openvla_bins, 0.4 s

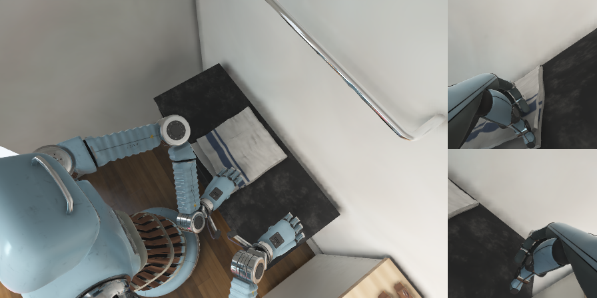R 184 273 877, -1 35 94, 83 -52 20, 35, tips 16 63 127, 25 114 127, 6 115 127, -11 116 122, -28 118 106. L 28 149 1001, 12 20 97, -61 78 -9, 44, tips 16 -59 127, 25 -119 127, 6 -119 127, -11 -120 122, -27 -123 106. Camera 1015, 0 -35 -94

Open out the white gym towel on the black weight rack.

128 128 128 128 128 128 83 128 128 128 128 128 128 128 128 128 128 128 128 128 128 128 137 117 131 128 128 128 106 128 127 128 128 128 128 128 128 128 128 128 128 128 128 128
